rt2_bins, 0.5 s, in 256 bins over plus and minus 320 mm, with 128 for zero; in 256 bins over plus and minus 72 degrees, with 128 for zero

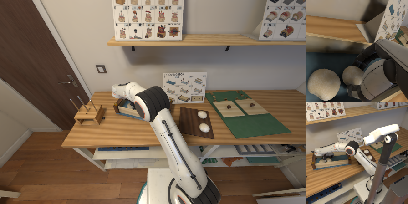R 663 288 934, 0 -1 -100, 58 -81 1, 49, tips 22 30 177, 34 101 178, 9 99 178, -14 57 92, -31 55 83. Base. Head 0 44. Camera 24 158 1615, 72 0 -70, 0 -100 0

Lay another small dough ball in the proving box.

0 128 128 124 128 128 128 156 128 126 128 128 130 128 128 131 128 128 128 128 128 128 129 128 128 128 128 128
